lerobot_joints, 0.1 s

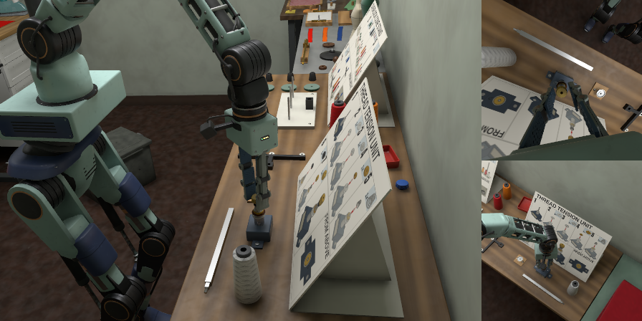R joints 9 47 -18 90 17 47 103, 541 -203 102, -1 0 -100, -69 73 0, 34. Torso joints 401. Base. Camera 723 -957 654, -23 83 -52, 97 21 -8
{"j1.pos": 9.3, "j2.pos": 46.6, "j3.pos": -17.7, "j4.pos": 89.8, "j5.pos": 17.4, "j6.pos": 46.7, "j7.pos": 102.7, "grip.pos": 25, "t1.pos": 401.1, "forward.pos": 0.0, "left.pos": 0.0, "turn_left.pos": 0.0}

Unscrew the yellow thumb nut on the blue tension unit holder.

{"j1.pos": 4.8, "j2.pos": 47.5, "j3.pos": -24.3, "j4.pos": 90.4, "j5.pos": 24.3, "j6.pos": 47.3, "j7.pos": 125.2, "grip.pos": 25, "t1.pos": 401.1, "forward.pos": -0.1, "left.pos": 0.0, "turn_left.pos": 0.0}
